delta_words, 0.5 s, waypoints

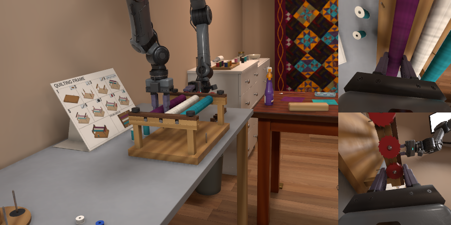R 63 322 1464, -42 0 -91, 0 -100 -1, 46. L -49 319 1225, 0 100 -1, 91 0 -42, 35. Base. Camera 1262, -2 26 97, 100 6 0

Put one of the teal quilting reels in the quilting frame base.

R away 1 tipaway 0 open 14 L right 0 tipaway 0 open 13
